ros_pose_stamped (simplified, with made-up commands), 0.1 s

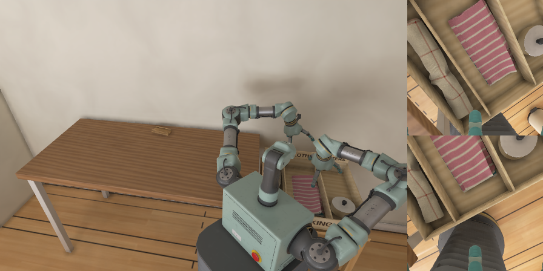R 475 56 1043, 41 14 -90, -23 -94 -25, 142, tips 0 -82 147, 71 41 147, -71 41 147. L 584 279 1041, 39 -14 -91, 63 -69 37, 142, tips 0 82 147, 71 -41 147, -71 -41 146. Base. Camera -508 -388 1880, 47 68 -55, 81 -58 -2
right_pose: {position: {x: 0.4749, y: 0.0560, z: 1.0435}, orientation: {x: -0.965, y: 0.139, z: -0.200, w: 0.099}}
right_gripper: {position: 0.1421}
right_thumb: {thumb_x: 0.0000, thumb_y: -0.0819, thumb_z: 0.1466}
right_index: {index_x: 0.0708, index_y: 0.0409, index_z: 0.1469}
right_middle: {middle_x: -0.0715, middle_y: 0.0414, middle_z: 0.1466}
left_pose: {position: {x: 0.5835, y: 0.2785, z: 1.0414}, orientation: {x: 0.904, y: 0.370, z: 0.157, w: 0.142}}
left_gripper: {position: 0.1421}
left_thumb: {thumb_x: 0.0000, thumb_y: 0.0818, thumb_z: 0.1469}
left_index: {index_x: 0.0707, index_y: -0.0412, index_z: 0.1469}
left_middle: {middle_x: -0.0714, middle_y: -0.0409, middle_z: 0.1460}
base: {forward: 0.0000, left: 0.0000, turn_left: 0.000}

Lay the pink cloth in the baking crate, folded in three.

right_pose: {position: {x: 0.4735, y: 0.0433, z: 1.0602}, orientation: {x: -0.966, y: 0.135, z: -0.196, w: 0.105}}
right_gripper: {position: 0.1418}
right_thumb: {thumb_x: 0.0000, thumb_y: -0.0820, thumb_z: 0.1461}
right_index: {index_x: 0.0704, index_y: 0.0407, index_z: 0.1462}
right_middle: {middle_x: -0.0714, middle_y: 0.0415, middle_z: 0.1467}
left_pose: {position: {x: 0.5695, y: 0.2795, z: 1.0588}, orientation: {x: 0.905, y: 0.369, z: 0.160, w: 0.139}}
left_thumb: {thumb_x: 0.0000, thumb_y: 0.0817, thumb_z: 0.1469}
left_index: {index_x: 0.0706, index_y: -0.0412, index_z: 0.1470}
left_middle: {middle_x: -0.0714, middle_y: -0.0408, middle_z: 0.1461}
